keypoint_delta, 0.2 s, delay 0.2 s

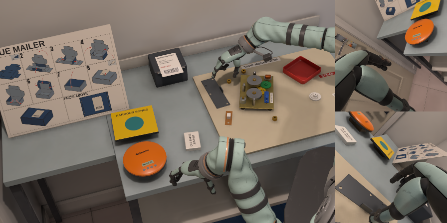R 100 1133 1267, -26 97 -5, -94 -26 -24, 45, tips 13 -1 105, 13 76 106, 5 36 63. L -16 1028 740, 0 100 0, 92 0 -40, 81, tips 13 10 103, 18 -89 104, 3 -89 105. Base. Camera 1222, -6 71 70, 100 8 0

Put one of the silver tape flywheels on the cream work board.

R515496480491494501531510535t500513500i500489500m500500498 L500500500501500500501500500 B500500500
